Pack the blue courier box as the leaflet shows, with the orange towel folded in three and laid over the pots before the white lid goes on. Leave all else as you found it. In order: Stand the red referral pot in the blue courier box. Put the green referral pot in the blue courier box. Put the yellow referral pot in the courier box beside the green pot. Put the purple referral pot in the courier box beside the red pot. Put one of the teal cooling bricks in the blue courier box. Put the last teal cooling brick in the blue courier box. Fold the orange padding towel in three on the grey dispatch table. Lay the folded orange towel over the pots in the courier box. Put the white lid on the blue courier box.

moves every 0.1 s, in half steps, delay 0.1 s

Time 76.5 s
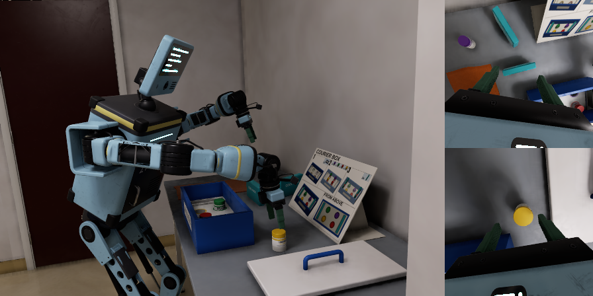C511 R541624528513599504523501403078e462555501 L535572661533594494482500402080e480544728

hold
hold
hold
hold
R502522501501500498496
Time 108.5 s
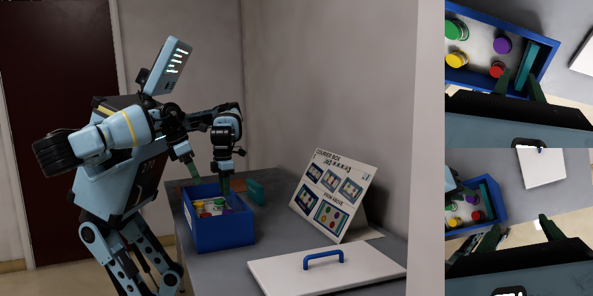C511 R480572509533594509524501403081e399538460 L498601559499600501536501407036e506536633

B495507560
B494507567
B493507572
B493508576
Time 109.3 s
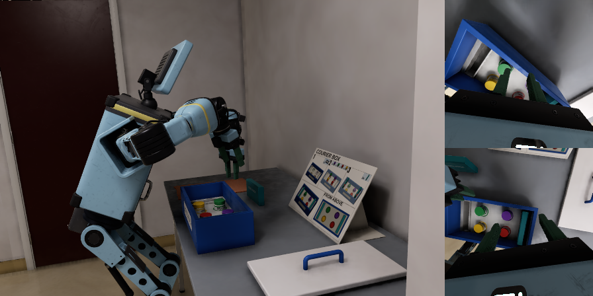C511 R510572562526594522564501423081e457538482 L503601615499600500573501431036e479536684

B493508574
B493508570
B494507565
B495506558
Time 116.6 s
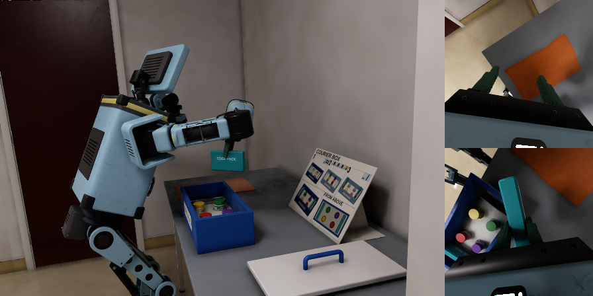C511 R499585638473596512540500592030e512539554 L438572736517594529586500448081e363528761

R457506474500464500500e499500493
R455508474502464501500e499504493
R451512472502464501500e499506493
R450516471500464500500e500508500
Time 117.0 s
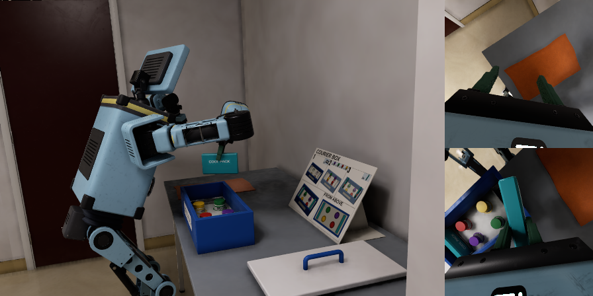C511 R489587632471595504514500599030e512540553 L438572736517594529586500448081e363528761

R448520470500464500500e501508498
R446524469499466502500e501510503
R451522469499468502500e501510503
R459516475500474500500e502508501
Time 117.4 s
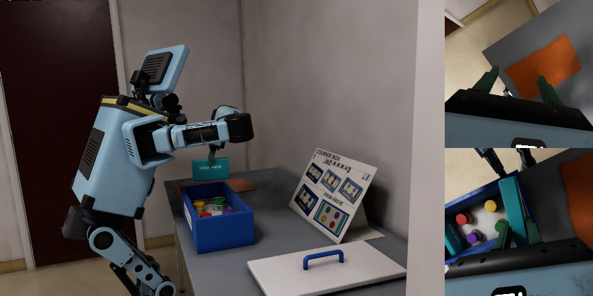C511 R477592625470595496487500599030e512542553 L438572736517594529586500448081e363528761

R476510486500486500500e501506503
hold
R500498500
hold
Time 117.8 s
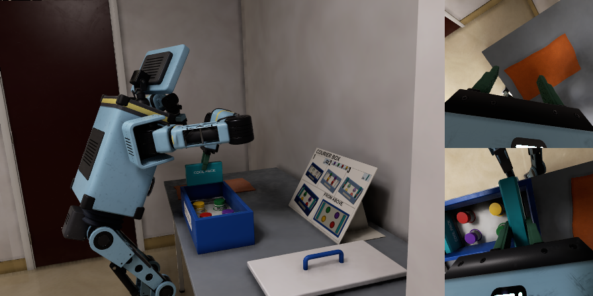C511 R473594623471596493478500598030e512543553 L438572736517594529586500448081e363528761

hold
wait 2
R496514505501498498500
R492532507503498495500
R493550505502500492500
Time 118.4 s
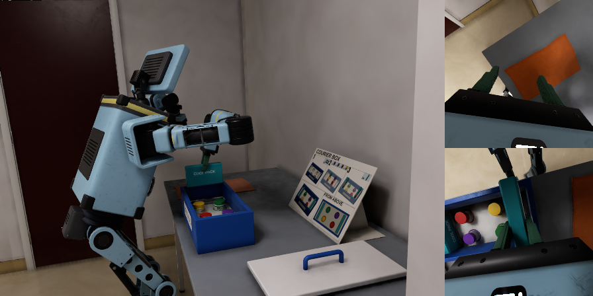C511 R472599624474596494477500597030e513544554 L438572736517594529586500448081e363528761

R496560500503500490500e502522510
R496558498502500492500e502520505
R496550498503500495500e500522504
R497540501503500495500e501518503
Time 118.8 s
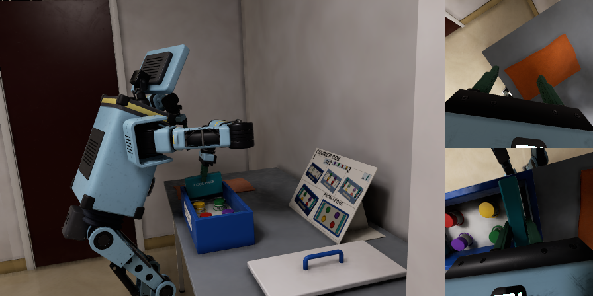C511 R472611624479598496478500597030e513549556 L438572736518594529586500448081e363528761

R498532499e500516504
R500518500e500506504
R498508499e500506500
R496500500e499504502
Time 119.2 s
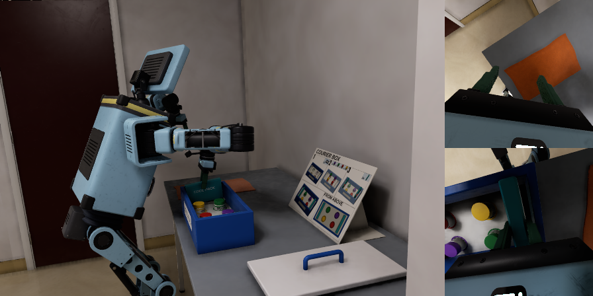C511 R471616624480598496477500597030e513552557 L438572736517594529586500448081e363528761

R492502498498500504500e500506500
R498508499497500505500e500506500
R502516501497500510500e500512496
R505526503497500512500e500518496
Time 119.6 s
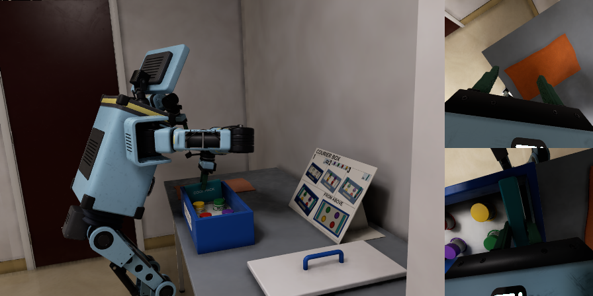C511 R471619624476597494478500598030e513554556 L438572736517594529586500448081e363528761

R508532502497500512500e498520499
R506536501e499522497
R504534502501500503500e499518502
R500518500e499508502
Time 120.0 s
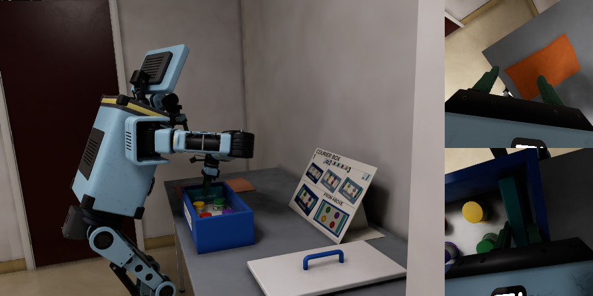C511 R472626624471596493478500597030e513558556 L438572736517594529586500448081e363528761

R500502500
hold
hold
R500498500
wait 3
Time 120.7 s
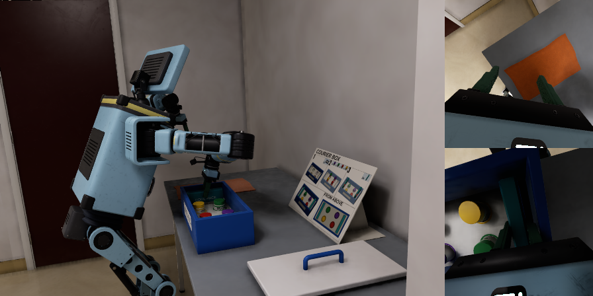C511 R472626624471596494478500597030e513558556 L438572736517594529586500448081e363528761

R500500500500500500510
R500500500500500500506
hold
hold
R500490500 L505508503500498500497
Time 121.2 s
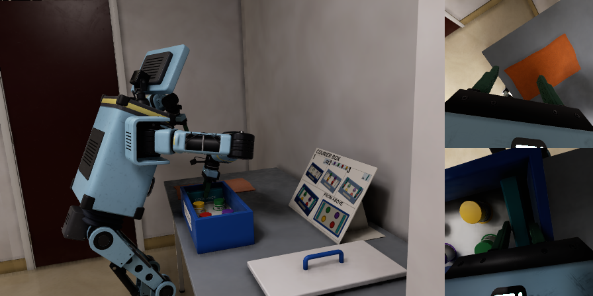C511 R472626624471596494478500597036e513558556 L438572736517594529586500448081e363528761

R499466502 L521524503497492501500
R502440505500502500500 L539544506495486502496
R507422517499510497500 L554562509491482505500
R514414531499516497500e505452513 L563570508491478505495
